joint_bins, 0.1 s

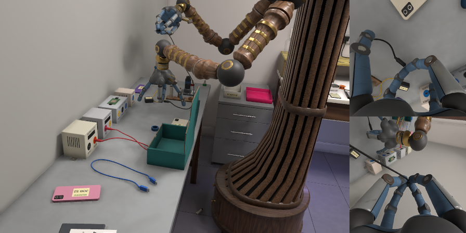R joints 32 33 -47 115 68 -77 5, 687 48 1198, 28 86 -42, 62 17 76, 10, tips 0 -14 179, 15 2 179, 0 16 180, -16 -1 179. L joints 57 49 -91 102 51 -94 -46, 630 233 862, 0 -4 -100, -2 100 -4, 0, tips 0 7 163, 116 0 177, 0 -8 163, -119 0 176. Torso joints 441. Base. Camera 345 1708 1465, 13 -90 -42, -98 -17 5

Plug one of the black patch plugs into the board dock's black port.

125 134 125 131 118 123 137 1 128 128 128 128 128 128 128 128 128 128 128 128 131 131 136 130 140 128 122 0 128 128 128 128 128 128 128 128 128 128 128 128 127 128 128 128
